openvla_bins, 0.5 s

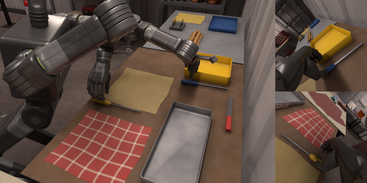R -139 13 918, 0 81 59, -28 56 -78, 35, tips 15 22 124, 21 72 125, 4 72 125, -12 72 122, -28 74 109. L 264 -86 1041, 8 70 71, -43 67 -61, 35, tips 15 -22 124, 21 -72 125, 4 -72 126, -12 -73 122, -28 -75 109. Base. Camera 607, 0 -81 -59

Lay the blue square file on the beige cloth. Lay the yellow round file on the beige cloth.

129 150 141 128 127 127 63 128 134 128 128 122 128 128 122 128 128 121 128 128 121 128 130 154 139 101 120 139 59 128 122 128 128 135 128 128 136 127 128 135 128 128 135 128 128 128 128
